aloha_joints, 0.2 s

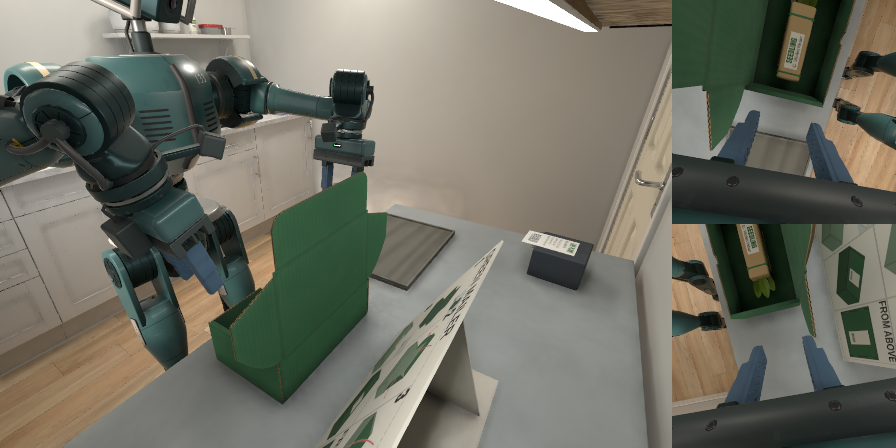R joints 77 50 -59 85 95 -99 -55, 514 -265 277, 2 31 -95, 100 -1 1, 41. L joints 78 29 -66 95 85 -99 -26, 478 82 245, 1 -18 -98, -100 -1 0, 52. Torso joints 486. Base. Camera 853 -456 517, -52 73 -45, 82 58 -1
[1.353, 0.504, -1.154, 1.653, 1.480, -1.725, -0.460, 0.48, 1.350, 0.881, -1.033, 1.486, 1.657, -1.735, -0.955, 0.37, 0.486, 0.000, 0.000, 0.000]

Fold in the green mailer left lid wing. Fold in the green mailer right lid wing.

[1.374, 0.557, -1.110, 1.590, 1.536, -1.722, -0.563, 0.45, 1.378, 0.789, -1.055, 1.375, 1.617, -1.727, -0.981, 0.37, 0.486, 0.000, 0.000, 0.000]
